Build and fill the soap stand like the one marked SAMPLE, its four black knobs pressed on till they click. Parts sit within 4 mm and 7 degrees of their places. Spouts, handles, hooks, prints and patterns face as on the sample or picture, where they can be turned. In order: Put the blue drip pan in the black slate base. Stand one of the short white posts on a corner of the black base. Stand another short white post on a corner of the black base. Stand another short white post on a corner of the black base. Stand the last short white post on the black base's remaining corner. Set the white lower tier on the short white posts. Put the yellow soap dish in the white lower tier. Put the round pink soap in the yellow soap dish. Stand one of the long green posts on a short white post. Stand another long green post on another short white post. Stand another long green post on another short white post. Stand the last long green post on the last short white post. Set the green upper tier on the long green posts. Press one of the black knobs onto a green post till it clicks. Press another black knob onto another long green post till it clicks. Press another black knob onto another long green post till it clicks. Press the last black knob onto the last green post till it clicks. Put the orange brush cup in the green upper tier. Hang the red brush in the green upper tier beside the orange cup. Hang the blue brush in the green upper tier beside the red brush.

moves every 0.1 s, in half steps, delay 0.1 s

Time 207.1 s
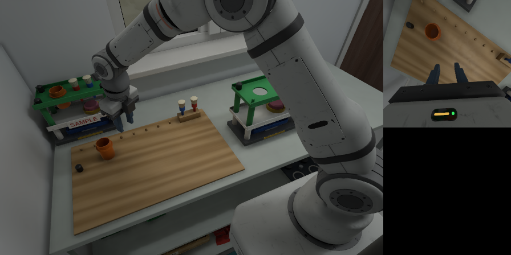C544 R440629386489599507552500585036e517526346

R384516472502488504500
R384516472500486504500
R384524472500486504500
R391534476500488504500
R407558477502490504500
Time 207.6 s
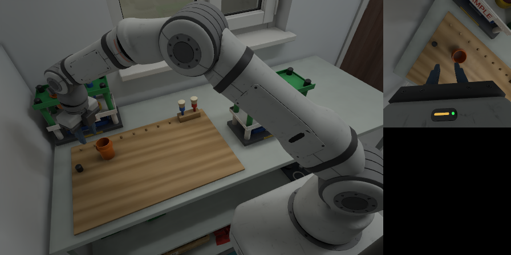C544 R407634377486599506540500591036e498545345

R427582482502492504500
R455596490500494502500
R478594497
R494570500
R500542498
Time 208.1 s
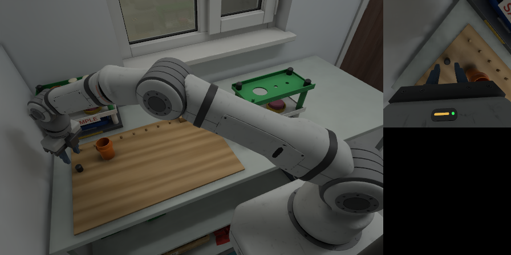C544 R391651373485599506535500594036e485567345

R500516500
hold
hold
R502500500
hold
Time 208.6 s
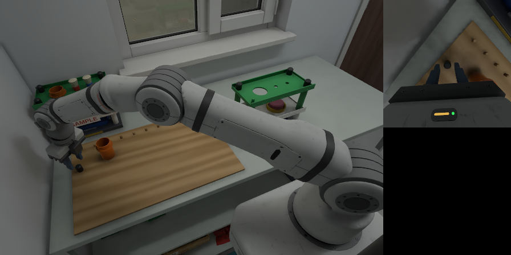C544 R391659373484599506535500594036e484570345

hold
hold
R502516500500500502500
R502530498502498502500
R502536498
R500528498
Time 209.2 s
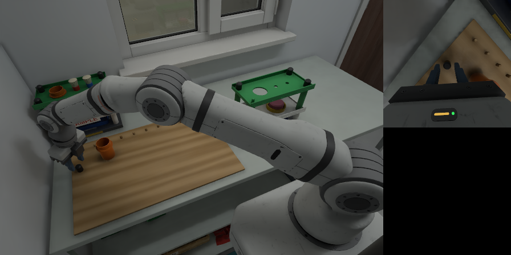C544 R391661373483598506535500594036e484570345

R500516500
R500506500
hold
hold
R500498500500500500475
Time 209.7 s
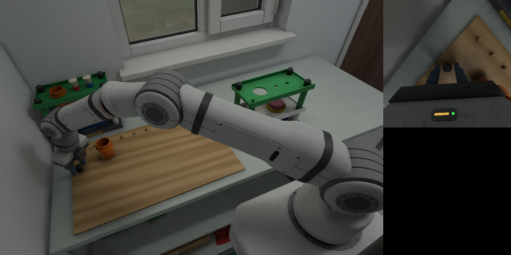C544 R391666373483598506534500594036e483573345

hold
hold
hold
hold
hold
R500494500
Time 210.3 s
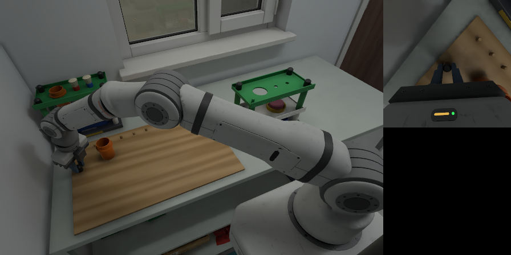C544 R391666373483598506534500594021e483572345

R500486500
R504466502
R508440502500502500500
R522418505500504500500
R540408508500506500500
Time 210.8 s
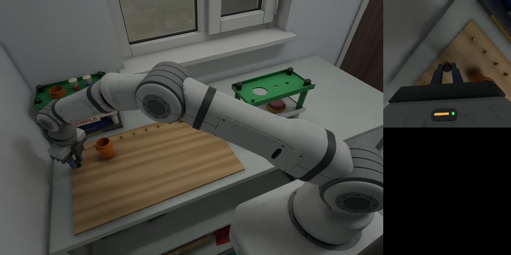C544 R392659373483598506534500594021e485568345

R563410513500510500500
R581420516500514500500
R595436519500516498500
R603448518498516498500
R607460520498516498500
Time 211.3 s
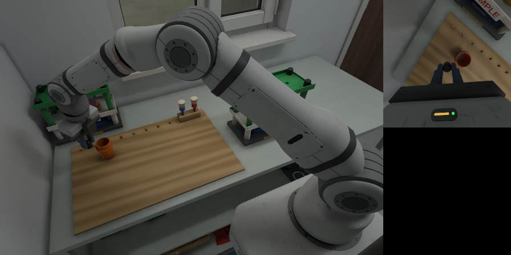C544 R408639377483598508543500590021e498544344

R609468520500516500500
R611474522500518498500
R613476522500518498500
R613478522500518498500
R613480522500518500500
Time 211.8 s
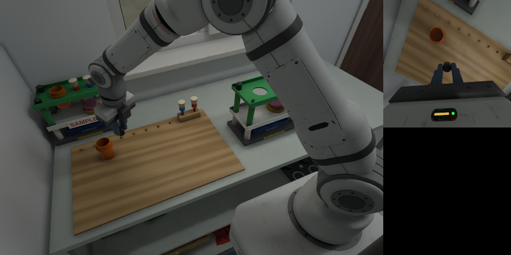C544 R439630383485598510557500582021e517525344

R611480522500518500500
R613480522500518498500
R613480522500518498500
R613480522500516498500
R611480522500516498500
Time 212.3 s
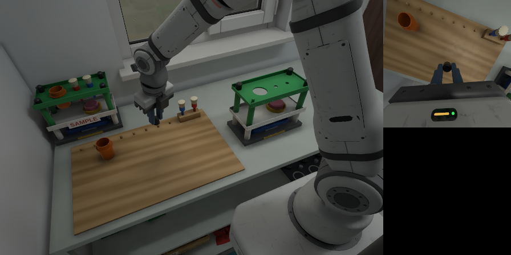C544 R467625390487598512569501572021e536514341

R611478522500518498500
R611478522500518498500
R613480522500518500500
R613480522500518500500
R613480522500518498500
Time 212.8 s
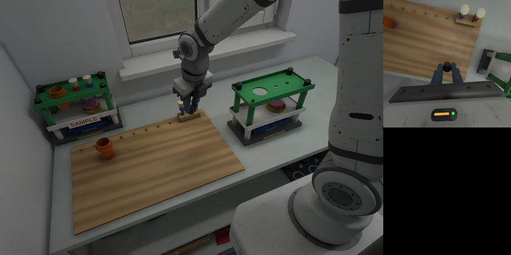C544 R493620395488598514579501562021e554507336

R611480522500518498500
R611480522500518498500
R613482522500518498500
R613482522500518498500
R607486522500518498500
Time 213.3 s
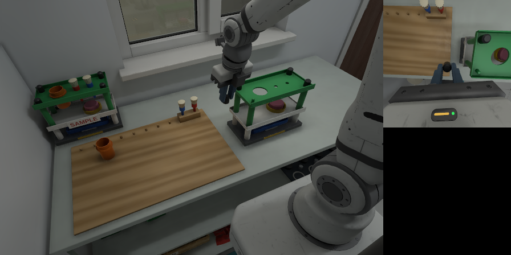C544 R525615402491598515588501547021e567504328

R599488521500516498500
R579496516500512498500
R551502511500508498500
R524506507
R508504504
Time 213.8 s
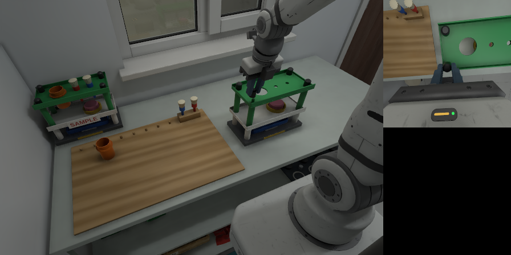C544 R544614406493599516593500538021e572503324

hold
hold
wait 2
R500502500502500502500
R500506498
R502510498
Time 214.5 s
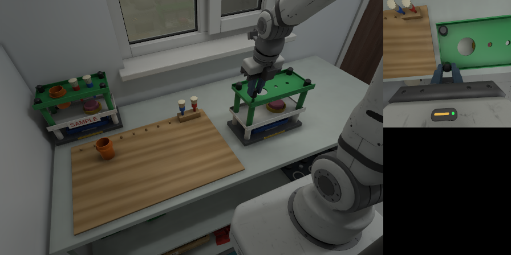C544 R545614406493598516593500537021e572503325

R500512498
R500512500
R500510500
R500510500
R500512500
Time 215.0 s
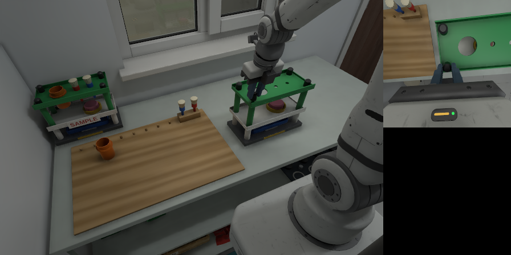C544 R545617406493598517593500537021e572503326

R500512500
R500512500
R500512500
R500512500
R500514498
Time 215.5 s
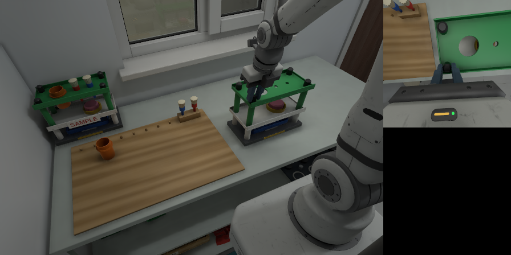C544 R545620406493598517593500537021e571503328

R500518500500500500500
R500524500
R500528500
R500530500
R500532500
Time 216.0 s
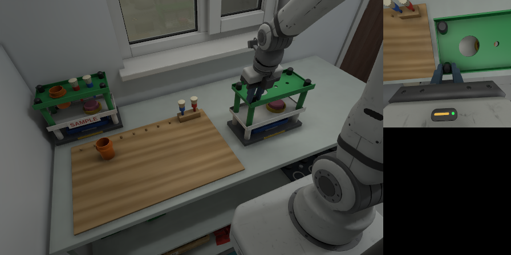C544 R545621406493598518593500537022e571503329

R500500502498500500500
hold
hold
R500498500
hold
